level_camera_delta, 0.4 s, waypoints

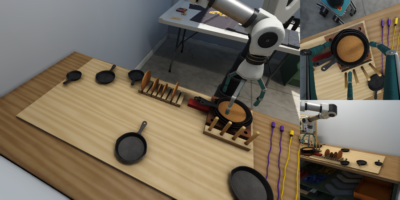R 403 475 450, 13 99 -3, 27 -7 -96, 144, tips 0 -79 200, 68 39 200, -68 39 200. Base. Camera 596, 4 73 68, 100 -6 0

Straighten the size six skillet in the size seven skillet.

R512503493504497514524t500488500i510506500m489506500 B500500500
